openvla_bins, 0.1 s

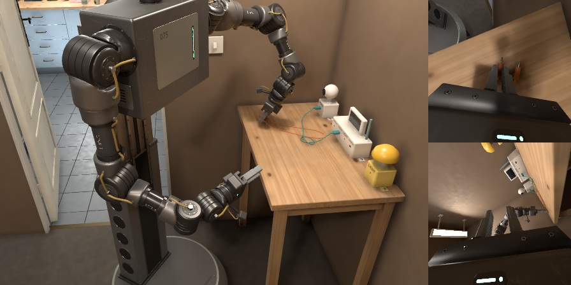R 140 98 1214, 77 -48 41, -12 53 84, 30. L 226 -109 1732, -37 66 65, 49 -46 74, 10. Base. Camera 849, 0 -85 -53

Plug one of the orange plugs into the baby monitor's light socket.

128 128 128 128 128 128 69 131 122 122 124 136 132 1 128 128 128
